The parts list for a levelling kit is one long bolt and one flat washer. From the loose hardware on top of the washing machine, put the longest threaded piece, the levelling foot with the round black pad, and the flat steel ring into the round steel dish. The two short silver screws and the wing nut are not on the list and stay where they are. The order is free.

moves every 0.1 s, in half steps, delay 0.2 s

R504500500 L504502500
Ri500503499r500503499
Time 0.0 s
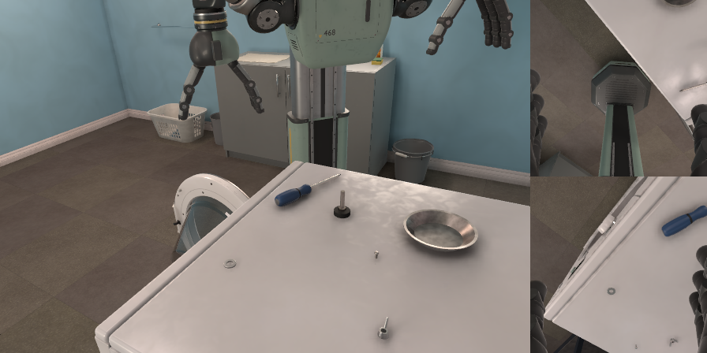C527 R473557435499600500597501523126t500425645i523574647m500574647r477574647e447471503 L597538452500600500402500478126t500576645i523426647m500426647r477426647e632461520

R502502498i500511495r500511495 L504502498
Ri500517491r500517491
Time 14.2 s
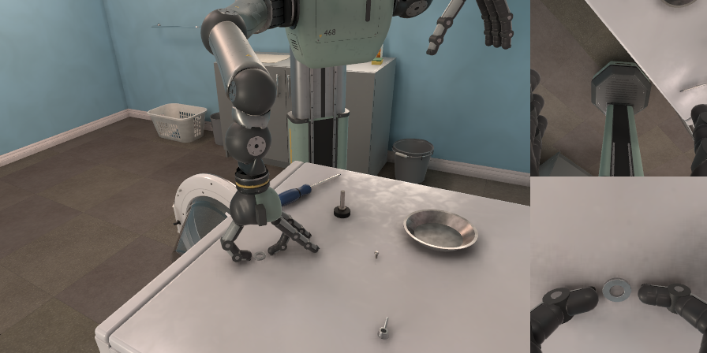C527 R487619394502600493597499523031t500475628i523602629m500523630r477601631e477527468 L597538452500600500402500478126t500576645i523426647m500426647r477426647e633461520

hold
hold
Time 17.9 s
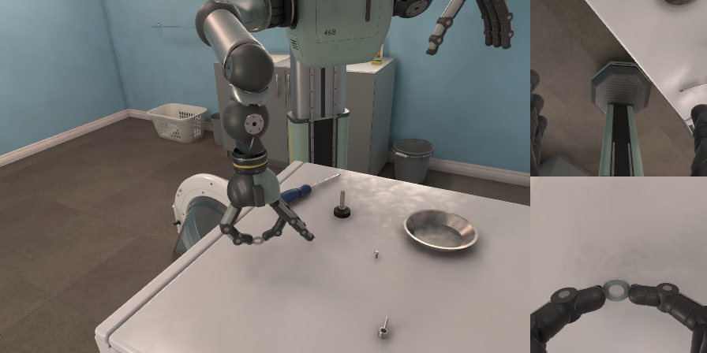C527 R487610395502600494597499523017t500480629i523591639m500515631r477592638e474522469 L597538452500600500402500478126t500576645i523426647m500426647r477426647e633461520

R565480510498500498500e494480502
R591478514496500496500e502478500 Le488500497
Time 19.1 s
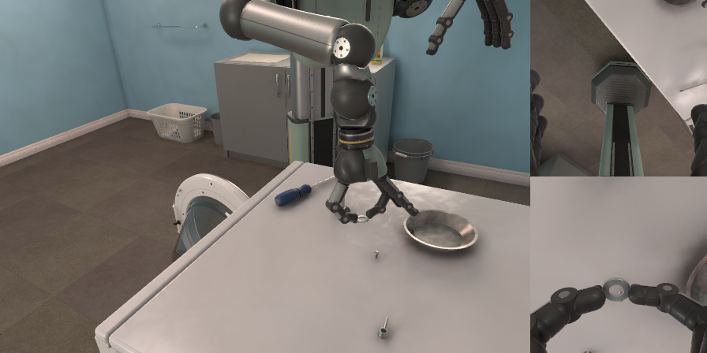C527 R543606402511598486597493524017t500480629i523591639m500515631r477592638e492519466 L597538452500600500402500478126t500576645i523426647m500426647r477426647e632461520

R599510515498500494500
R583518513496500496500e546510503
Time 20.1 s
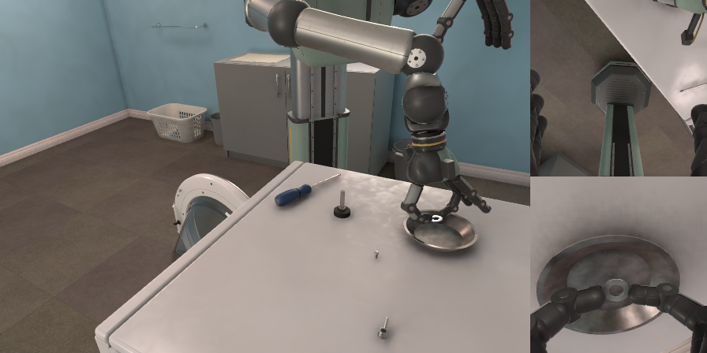C527 R575612407516597482596488525017t500480629i523591639m500515631r477592638e512524467 L597538452500600500402500478126t500576645i523426647m500426647r477426647e633460520

hold
hold
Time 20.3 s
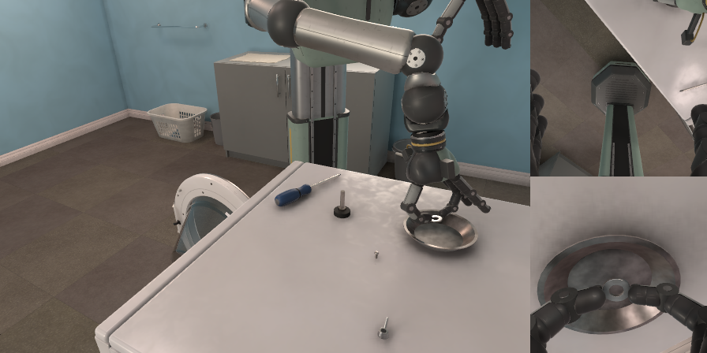C527 R575612407516597482596488525017t500480629i523591639m500515631r477592638e512524467 L597538452500600500402500478126t500576645i523426647m500426647r477426647e633460520

R502502498
hold
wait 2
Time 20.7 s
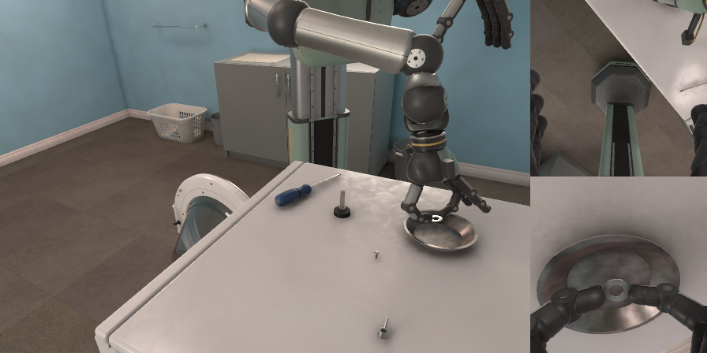C527 R575612406516597482596488525017t500480629i523591639m500515631r477592638e512524467 L597538452500600500402500478126t500576645i523426647m500426647r477426647e633460520

R502504500
R504508500502498500500
R504510500
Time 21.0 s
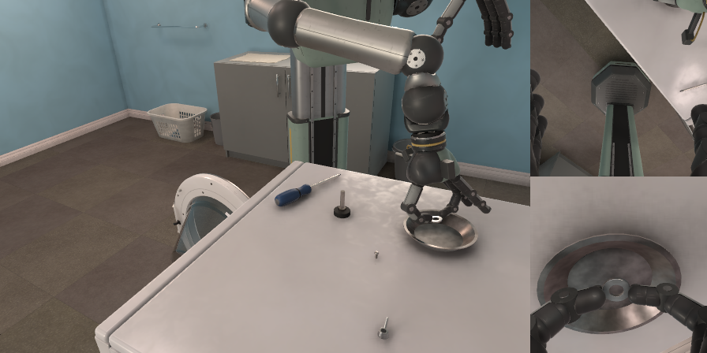C527 R575612406516597482596488525017t500480629i523591639m500515631r477592638e512524467 L597538452500600500402500478126t500576645i523426647m500426647r477426647e633460520

R504512500
R502512498
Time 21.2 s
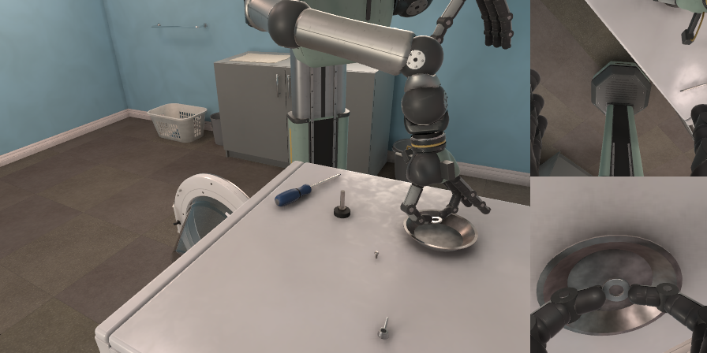C527 R575613406517597483596488525017t500480629i523591639m500515631r477592638e513525467 L597538452500600500402500478126t500576645i523426647m500426647r477426647e633460520

R502512498
R502512500
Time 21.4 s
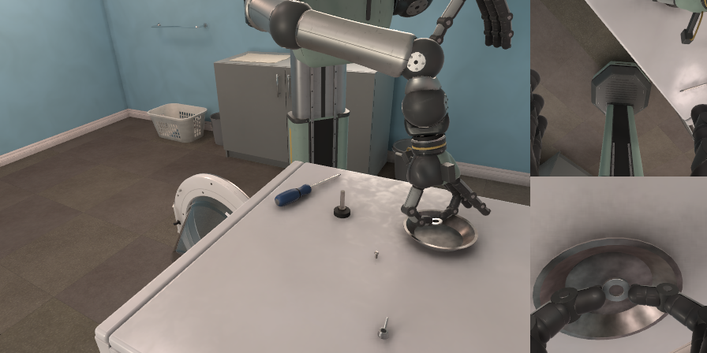C527 R575614406517597483596488526017t500480629i523591639m500515631r477592638e513526467 L597538452500600500402500478126t500576645i523426647m500426647r477426647e633460520

R502512500
R502512500
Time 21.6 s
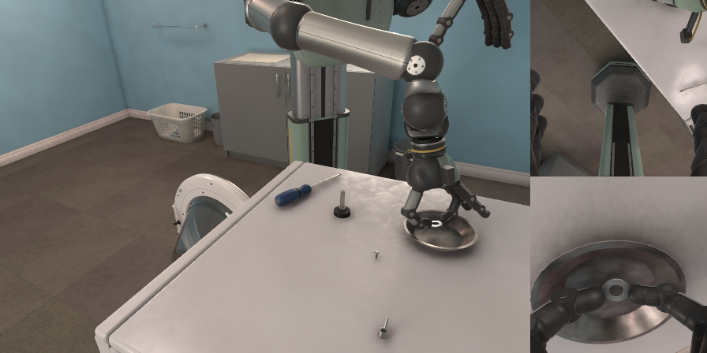C527 R575615406517597483596488526017t500480629i523591639m500515631r477592638e514526467 L597538452500600500402500478126t500576645i523426647m500426647r477426647e633460520

R502512500
R502512500
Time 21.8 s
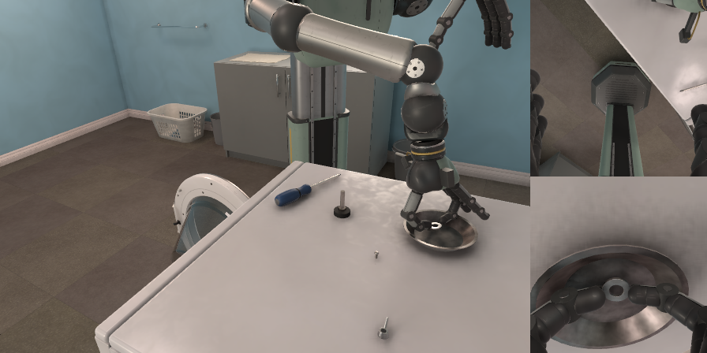C527 R575617406517597483596488526017t500480629i523591639m500515631r477592638e514527467 L597538452500600500402500478126t500576645i523426647m500426647r477426647e633460520

R502512500
R502500500
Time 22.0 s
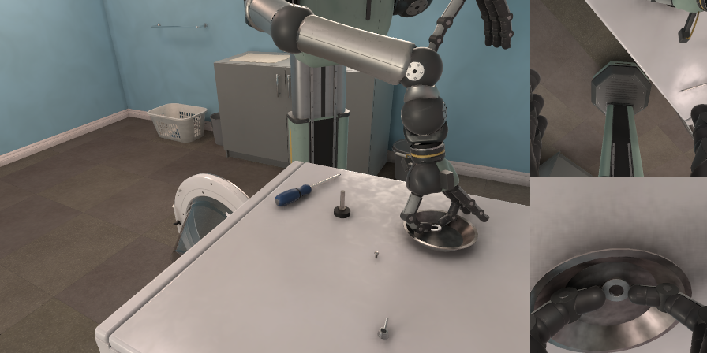C527 R575618406517597483596488526017t500480629i523591639m500515631r477592638e514527467 L597538452500600500402500478126t500576645i523426647m500426647r477426647e633460520

hold
hold
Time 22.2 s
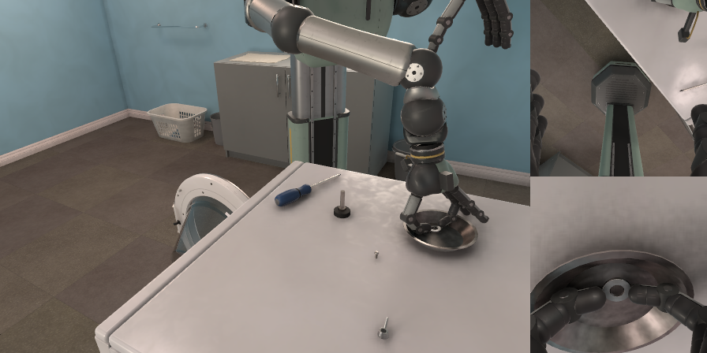C527 R575618406516597483596488525017t500481629i523591639m500516631r477592638e514527467 L597538452500600500402500478126t500576645i523426647m500426647r477426647e633460520

hold
hold
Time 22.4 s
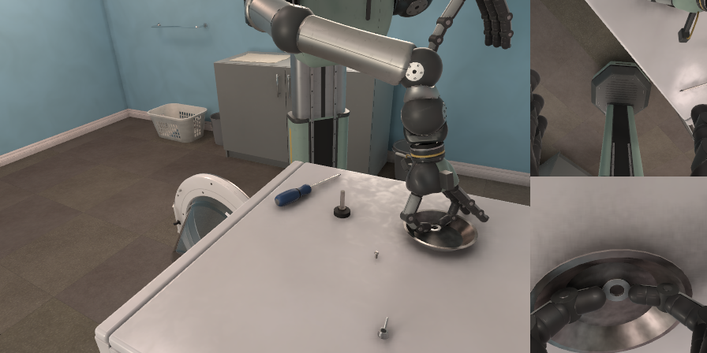C527 R575618406516597483596488526017t500480629i523591639m500515631r477592638e514527467 L597538452500600500402500478126t500576645i523426647m500426647r477426647e633460520

hold
Rt500502499m500496498
R502500500t500501500m500499500
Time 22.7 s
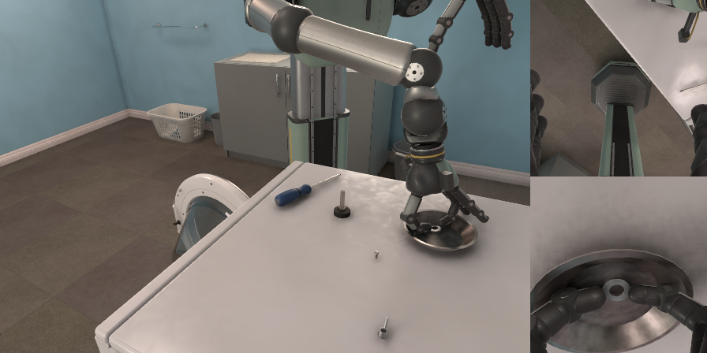C527 R575618406517597483596488526017t500480629i523591639m500515631r477592638e514527467 L597538452500600500402500478126t500576645i523426647m500426647r477426647e633460520

Rt500499500m500501500
R502498500
Rt500498500m500502500
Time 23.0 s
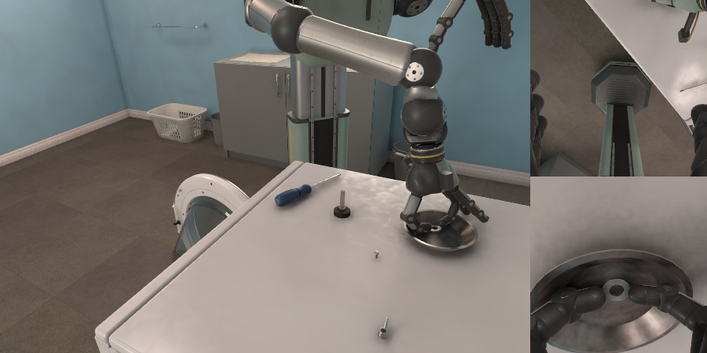C527 R575617406517597483596488526017t500480629i523591639m500515631r477592638e514527467 L597538452500600500402500478126t500576645i523426647m500426647r477426647e633460520

Rt500498500i500504497m500504500r500504497
Rt500499500i500507494r500506495
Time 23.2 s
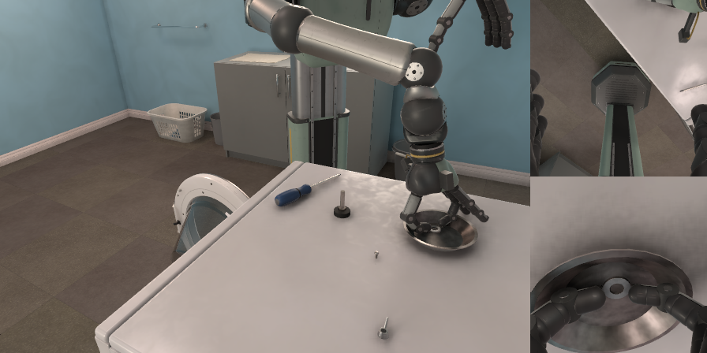C527 R575617406517597483596488526018t500480629i523591639m500516631r477592638e514527467 L597538452500600500402500478126t500576645i523426647m500426647r477426647e633460520

Rm500502499r500508493
R502498500i500508494r500507494
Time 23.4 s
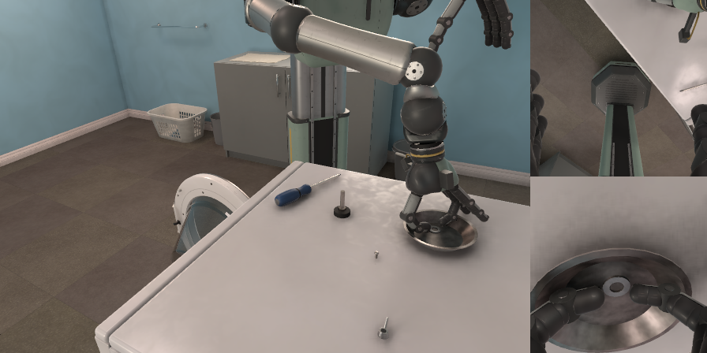C527 R575617406517597483596488526022t500479629i523593637m500518631r477593637e514527467 L597538452500600500402500478126t500576645i523426647m500426647r477426647e633460520

R496482502i500506495r500508493
R484462507498500500500r500506495
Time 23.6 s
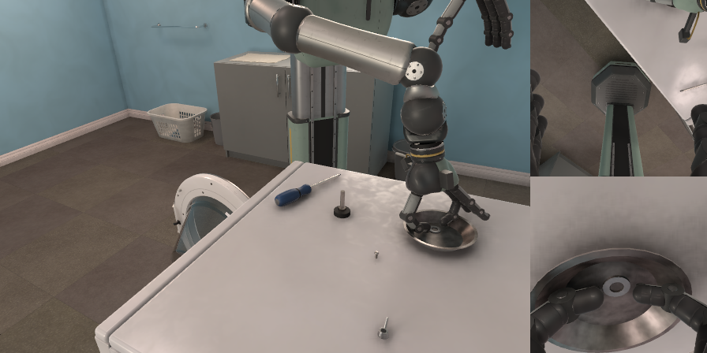C527 R575617406517597483596488526023t500479629i523597634m500519631r477595636e513527467 L597538452500600500402500478126t500576645i523426647m500426647r477426647e633460520

R469444516498500502500i500502498r500506495
R452436525496500502500t500499500m500502500
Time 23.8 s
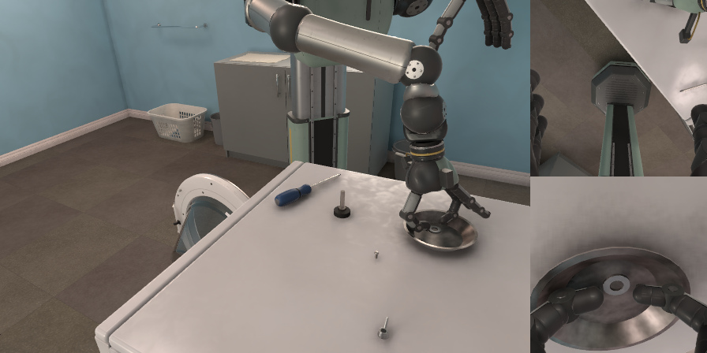C527 R574614407517597483596488525023t500479629i523601631m500519631r477598633e510525466 L597538451500600500402500478126t500576645i523426647m500426647r477426647e633460520

R434444536496500502500t500495500i500501499m500505500
R421460545498500504500t500492500m500509500
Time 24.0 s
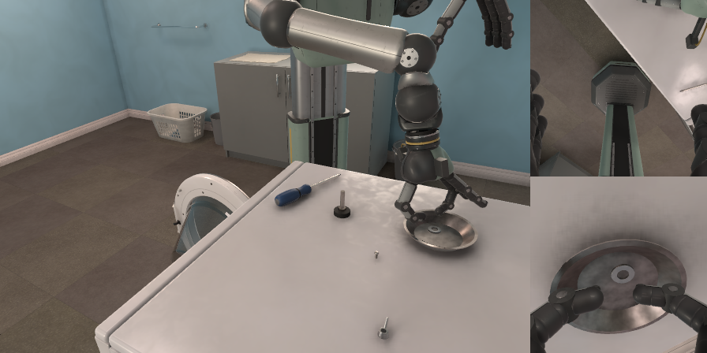C527 R570608409516597482596489526023t500479629i523602630m500519630r477600631e501521466 L597538451500600500402500478126t500576645i523426647m500426647r477426647e633460520

R415470548498500504500
R413476548498500504500t500495500e389480519
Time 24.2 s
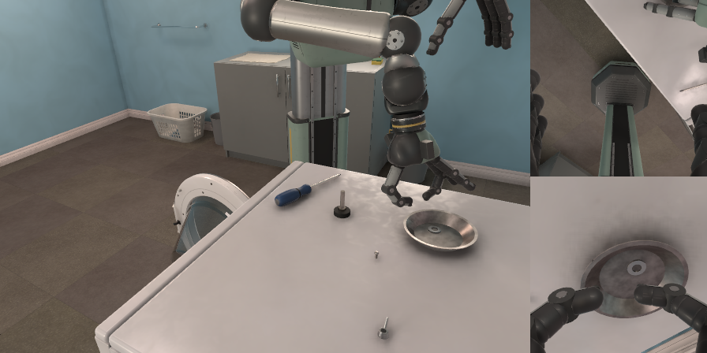C527 R562602413515597480596490526028t500477629i523602629m500522631r477602629e490518466 L597538452500600500402500478126t500576645i523426647m500426647r477426647e633460520

R415482548498500502500
R423486545498500502500
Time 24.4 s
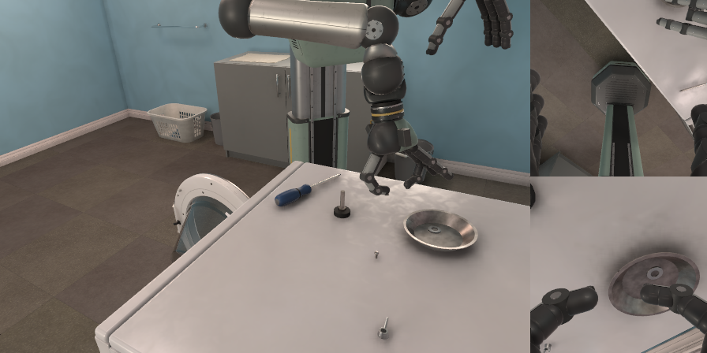C527 R552599419514597478596492526037t500472629i523602629m500527631r477603629e479516468 L597538452500600500402500478126t500576645i523426647m500426647r477426647e633460520

R434494536t500499500
R446506528500500504500
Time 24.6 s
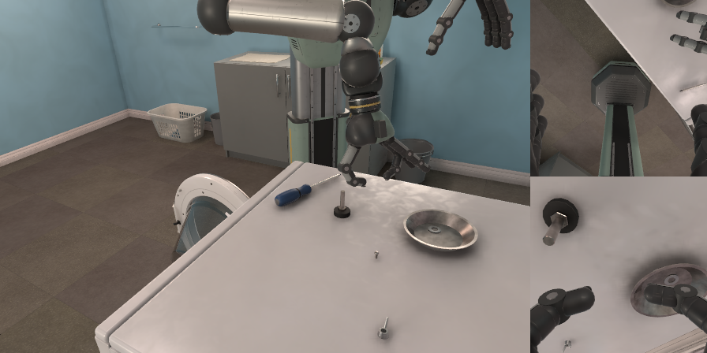C527 R543597424513596477596493526040t500471629i523602629m500528631r477603629e469515471 L597538452500600500402500478126t500576645i523426647m500426647r477426647e633461520

R461518519
R475522510500500502500
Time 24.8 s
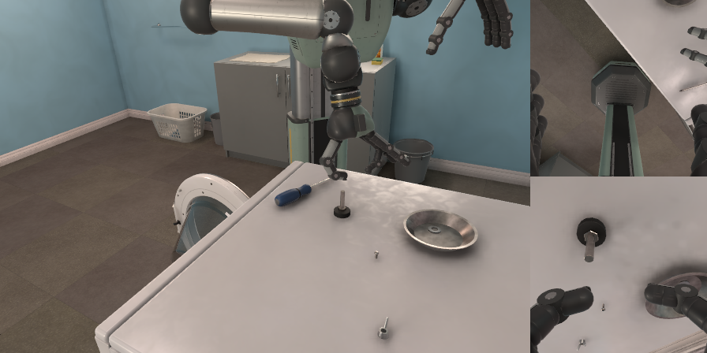C527 R536596428513596476596493526040t500470629i523602629m500528631r477603629e463515473 L597538452500600500402500478126t500576645i523426647m500426647r477426647e633461520

R490514503
R498506500
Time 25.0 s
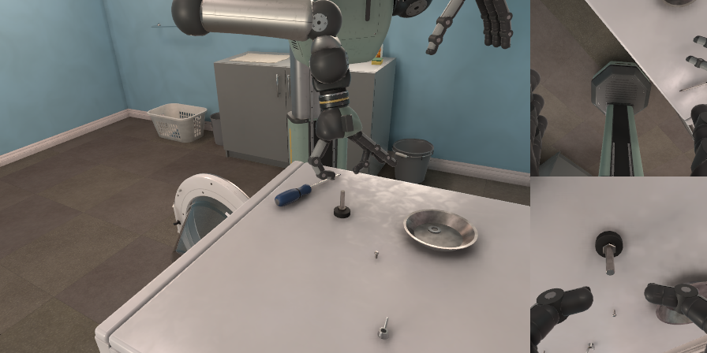C527 R532598430512596477596494526041t500470629i523602629m500528631r477603629e460517474 L597538452500600500402500478126t500576645i523426647m500426647r477426647e633461520

hold
hold
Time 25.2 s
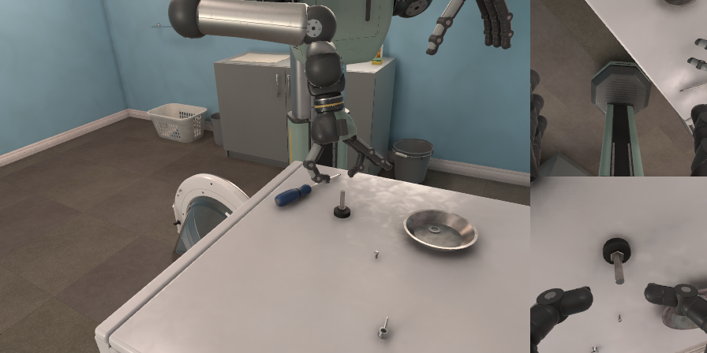C527 R531600430512596476596495526041t500470629i523602629m500528631r477603629e459517475 L597538452500600500402500478126t500576645i523426647m500426647r477426647e633461520

R507518491t500503500m500498500
R511534485t500506500m500495500
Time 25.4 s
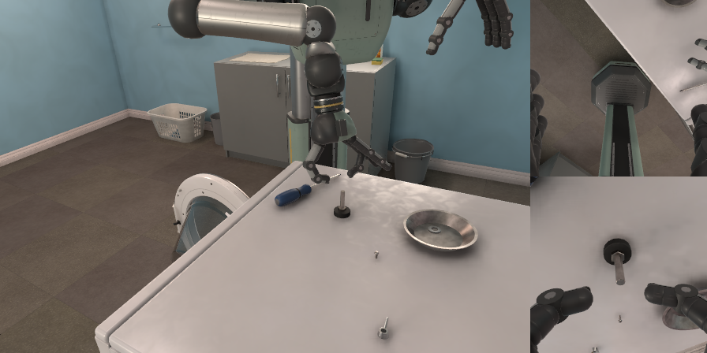C527 R531600430512596476596495526041t500470629i523602629m500528631r477603629e459517475 L597538452500600500402500478126t500576645i523426647m500426647r477426647e633461520

R511542485t500509500m500491500
R511536485t500510500m500489500
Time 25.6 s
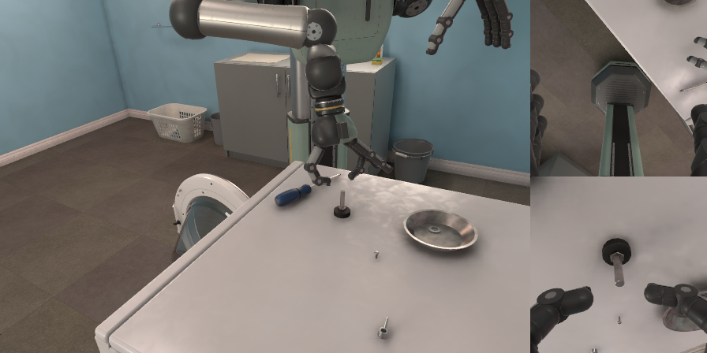C527 R532603429512597477596495526037t500472629i523602629m500527631r477603629e461519474 L597538452500600500402500478126t500576645i523426647m500426647r477426647e633461520

R507528489t500500499i500500501m500498499r500499500
R506520494t500497500i500501500m500499500r500500499
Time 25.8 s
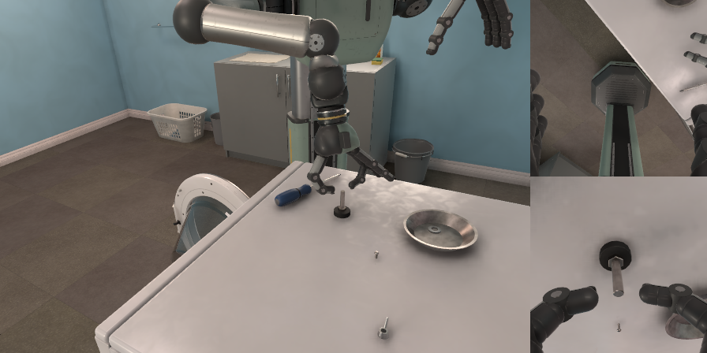C527 R532607427511597477596495526026t500477629i523602629m500521631r477603629e463521473 L597538452500600500402500478126t500576645i523426647m500426647r477426647e633461520

R504512498t500499500m500498500r500500499
R504508498t500503500m500496500
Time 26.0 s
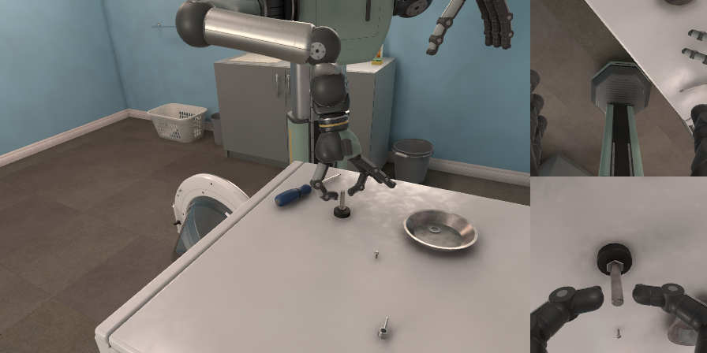C527 R533609426512597477596495526025t500477629i523603629m500520630r477601630e463522473 L597538452500600500402500478126t500576645i523426647m500426647r477426647e633461520

Rt500505500m500495500r500501500
Rt500506500m500495500
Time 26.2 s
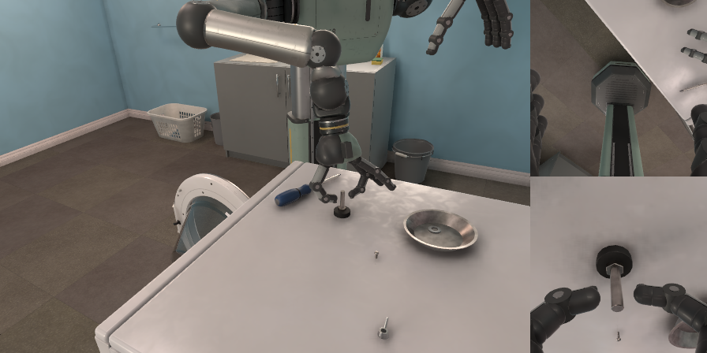C527 R533610426512597476596495526024t500477629i523603629m500518630r477602629e463522473 L597538452500600500402500478126t500576645i523426647m500426647r477426647e633461520

R502500500m500495500
Rt500504500m500495500
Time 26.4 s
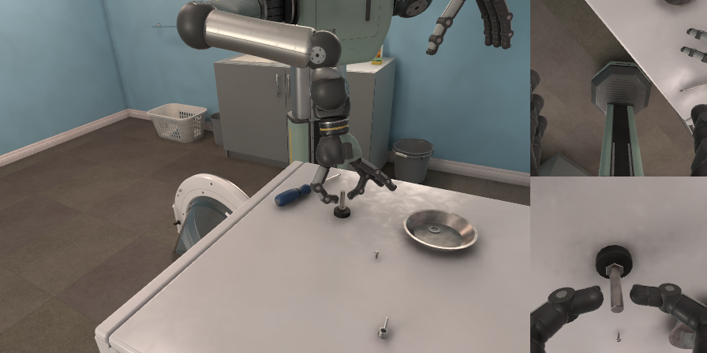C527 R533610426512597477596495526018t500480629i523603629m500515630r477604628e464522473 L597538452500600500402500478126t500576645i523426647m500426647r477426647e633461520

Rt500504500m500495500
Rt500504499m500495500
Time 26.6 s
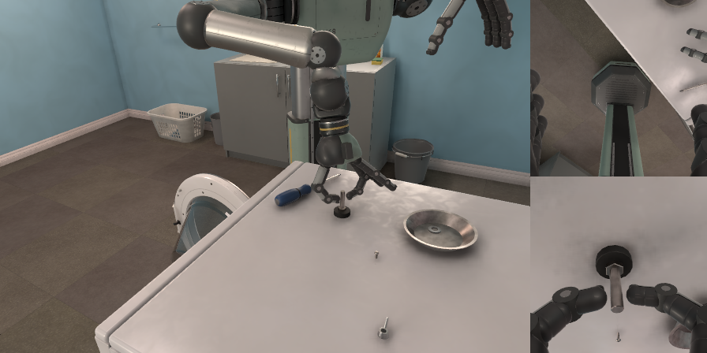C527 R533610426512596476596495526013t500482629i523603629m500512630r477603629e463522473 L597538452500600500402500478126t500576645i523426647m500426647r477426647e633461520

Rt500504499m500495500
Rt500504499m500498500
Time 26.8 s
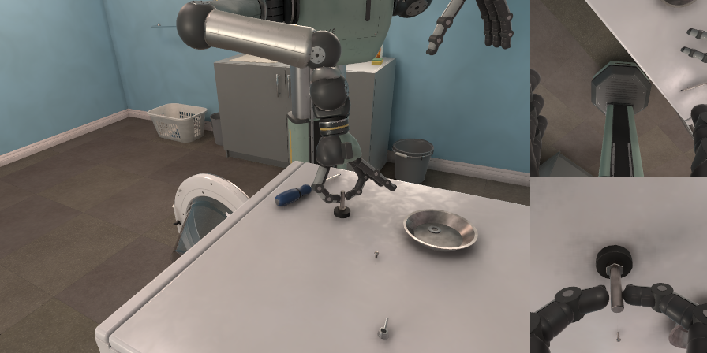C527 R533610426512596476596495526008t500484629i523603629m500510631r477603629e463522473 L597538452500600500402500478126t500576645i523426647m500426647r477426647e633461520

Rt500501499i500499501m500498499
Rt500502498i500496503m500495497r500498502
Rt500504497i500494505m500492495r500494505
Ri500494505r500492506
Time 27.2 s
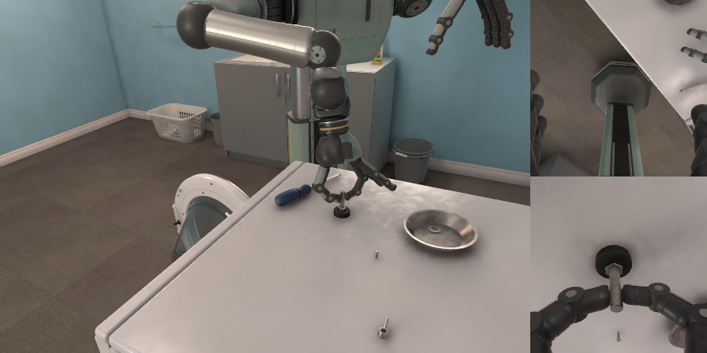C527 R533610426512596476596495526006t500485629i523602629m500509631r477603629e463522473 L597538452500600500402500478126t500576645i523426647m500426647r477426647e633461520

R502498500t500505498i500494505m500492496r500493506
R502488500i500494505r500494505
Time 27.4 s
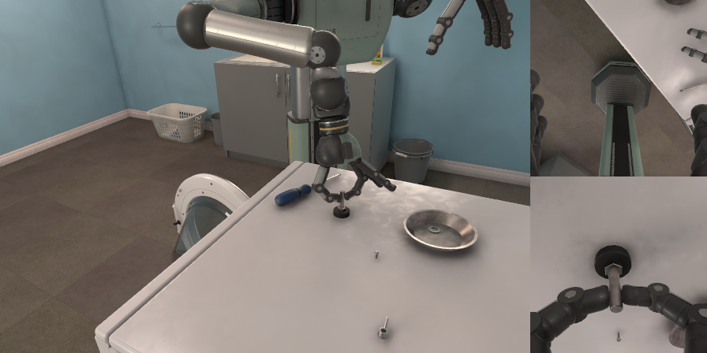C527 R533610426512596476596495526005t500485629i523599632m500508630r477599632e463522473 L597538452500600500402500478126t500576645i523426647m500426647r477426647e633461520

R502474500i500493505r500493505e494480502
R502460500i500493504r500494504
